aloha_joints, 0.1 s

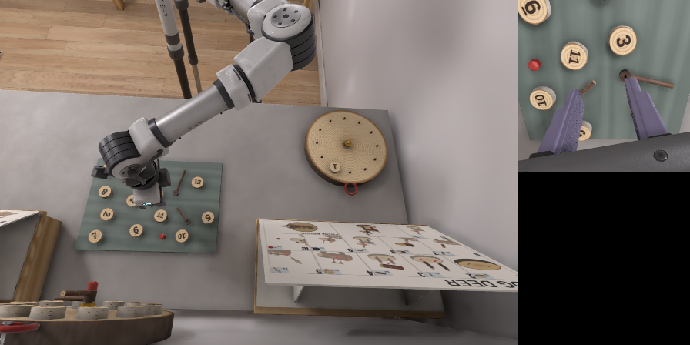R joints -34 104 101 100 77 78 19, 739 -128 880, -1 1 -100, -99 -15 1, 41. Torso joints 612. Base. Camera 970 70 1558, -38 7 -92, 5 100 5
[-0.596, 1.822, 1.759, 1.738, 1.339, 1.362, 0.329, 0.37, 0.612, 0.000, 0.000, 0.000]

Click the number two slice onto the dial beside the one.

[-0.417, 1.805, 1.778, 1.610, 1.335, 1.369, 0.190, 0.37, 0.612, 0.000, 0.000, 0.000]
